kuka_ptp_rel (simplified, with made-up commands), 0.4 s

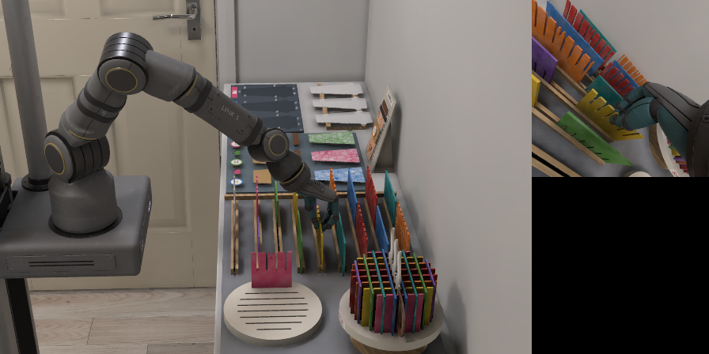R joints 45 30 42 112 -58 14 41, 539 -38 892, 0 0 -100, 100 -1 0, 0, tips 13 33 105, 18 44 104, 3 44 105. Torso joints 529. Base. Camera 390 -1490 1811, 2 87 -49, 100 -3 0

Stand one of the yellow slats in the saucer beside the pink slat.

PTP_REL {A1 12.62, A2 -4.34, A3 15.15, A4 -2.32, A5 12.93, A6 9.51, A7 -11.53}
